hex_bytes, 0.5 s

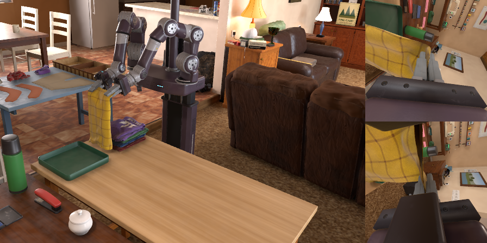R -432 597 1685, -47 36 -81, -21 -93 -30, 7. L -338 589 1613, -63 36 -69, -22 -93 -29, 7. Base. Camera 1711, 2 40 91, 100 -5 0

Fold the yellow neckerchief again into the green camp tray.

7DE79592A83E7FD808F4881879691B8437FF7F9ED9800800800
